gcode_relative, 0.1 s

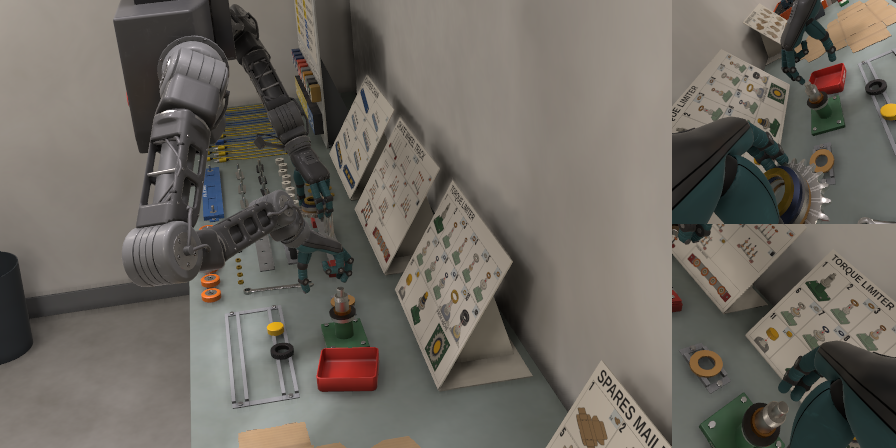R 241 -147 154, 0 0 -100, 94 35 0, 70, tips 15 4 124, 24 89 125, 6 90 125, -10 40 66. L 262 150 197, 1 -1 -100, -43 90 -1, 82, tips 16 1 125, 24 -95 126, 5 -96 125, -10 -43 56. Camera 85 -1766 1024, 11 90 -41, 98 -16 -9

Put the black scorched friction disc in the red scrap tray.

T1 G91 G1 X8.7 Y2.0 Z-0.7 A0.0 B0.0 C-2.7 S69.9
T2 G91 G1 X-0.4 Y7.2 Z0.4 A0.0 B0.0 C0.0 S66.9
